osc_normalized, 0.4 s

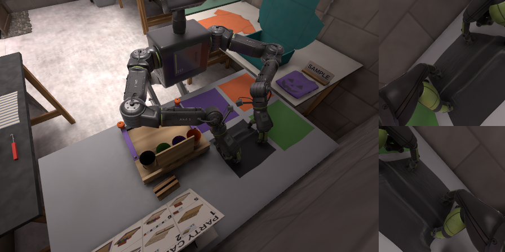R 576 -81 15, 0 0 -100, 97 26 0, 73, tips 15 3 124, 24 91 125, 7 90 125, -10 40 66, -21 39 59. L 567 96 15, 0 0 -100, -97 22 0, 72, tips 15 -1 125, 23 -88 126, 6 -88 125, -10 -40 66, -21 -39 59. Base. Camera 758 -413 725, -47 31 -83, 53 85 1

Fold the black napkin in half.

[-0.002, 0.000, 0.002, 0.000, 0.000, 0.000, -0.48, 0.000, 0.000, 0.000, 0.000, -0.007, 0.000, 0.000, 0.000, 0.000, 0.000, 0.000, 0.000, 0.000, 0.000, 0.000, 0.000, 0.000, 0.000, 0.000, 0.000, 0.000, -0.42, -0.001, -0.051, 0.008, 0.000, 0.008, 0.000, -0.001, 0.006, -0.001, 0.000, 0.000, 0.000, 0.000, 0.000, 0.000, 0.000, 0.000, 0.000]
